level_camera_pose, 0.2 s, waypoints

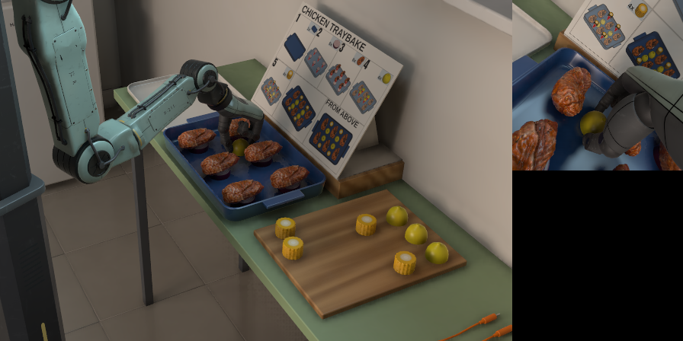R -15 1023 1621, 0 100 0, 87 0 49, 24, tips 19 26 149, 20 85 150, 8 54 76, -13 52 67. Base. Camera 1900, 1 56 83, 100 -2 0
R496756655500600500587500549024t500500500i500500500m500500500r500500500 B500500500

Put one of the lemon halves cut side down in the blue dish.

R496756655500600500587500549023m500499501r500499501
